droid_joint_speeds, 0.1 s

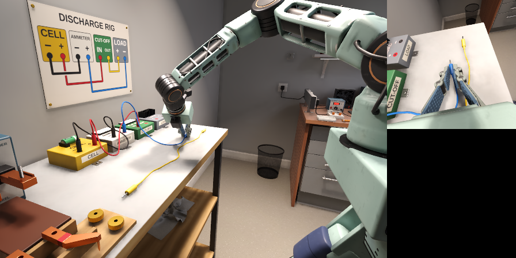R joints -129 -67 -129 98 -108 77 -47, 543 -331 24, 8 -70 -71, -99 -11 0, 11. Torso joints 352. Base. Camera 251 452 298, 30 -91 -30, -95 -32 2

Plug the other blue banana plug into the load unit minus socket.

[0.06, 0.15, 0.10, 0.07, 0.11, 0.04, -0.09, 1.00, 0.001, 0.000, 0.000, 0.00]
